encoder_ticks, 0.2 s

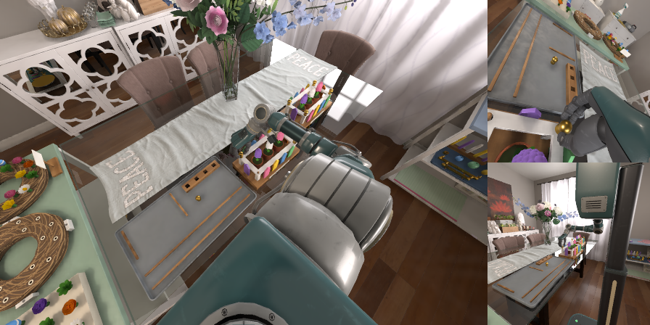R joints -10 49 8 97 85 -75 -71, 391 -338 120, 1 1 -100, 40 92 1, 19, tips 15 30 125, 24 63 126, 6 64 126, -10 40 58, -21 40 53. Torso joints 810. Base. Head -46 60. Camera 97 -53 754, 34 -35 -87, -72 -69 0
1929,2605,2137,3150,3010,1190,1238,19,15,30,125,24,63,126,6,64,126,-10,40,58,-21,40,53,810,0,0,2048,1524,2733

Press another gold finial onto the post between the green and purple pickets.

1933,2605,2135,3144,3015,1185,1238,22,15,28,125,24,65,126,6,67,125,-10,40,58,-21,40,53,810,0,0,2048,1525,2733
